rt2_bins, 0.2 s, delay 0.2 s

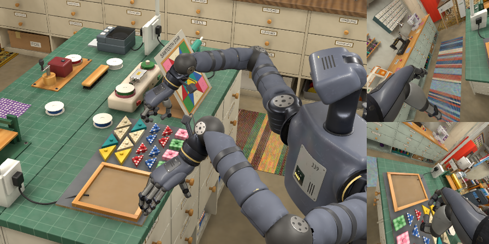R 407 -478 1083, -1 -7 -100, 100 3 -1, 14, tips 17 26 106, 17 67 108, 6 43 74, -10 40 66, -21 39 60. L 537 -7 1171, 0 0 -100, -100 0 0, 96, tips 15 12 123, 21 -106 124, 4 -106 125, -13 -107 122, -28 -104 102. Camera 851 926 2064, -30 -78 -56, -94 35 1

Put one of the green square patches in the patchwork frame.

0 122 129 116 133 127 127 218 128 128 128 128 128 128 128 128 128 128 128 128 128 128 128 128 128 128 128 128 128 0 128 128 128 128 128 128 128 128 128 128 128 128 128 128 128
